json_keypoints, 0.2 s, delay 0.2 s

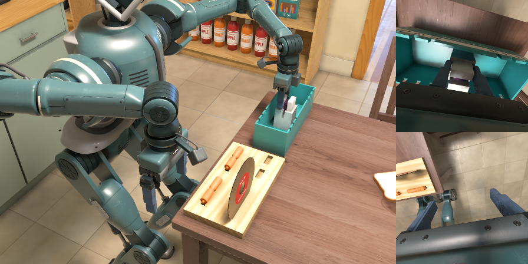R 388 -357 298, 0 0 -100, 0 -100 0, 110. L 432 321 108, 0 0 -100, 3 100 0, 44. Base. Camera 729 -871 929, -36 69 -62, 89 46 -1
{"right": {"points": [388.5, -357.3, 418.1, 388.5, -292.3, 298.1, 388.5, -422.3, 298.0]}, "left": {"points": [431.9, 321.0, 228.1, 433.2, 353.0, 108.2, 431.4, 289.5, 108.1]}, "base": [0.0, 0.0, 0.000]}

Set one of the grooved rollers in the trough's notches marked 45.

{"right": {"points": [388.4, -357.4, 418.6, 388.4, -292.4, 298.6, 388.4, -422.4, 298.6]}, "left": {"points": [431.9, 321.2, 233.1, 433.4, 358.2, 113.1, 431.2, 284.1, 113.1]}, "base": [-0.1, 0.0, 0.000]}
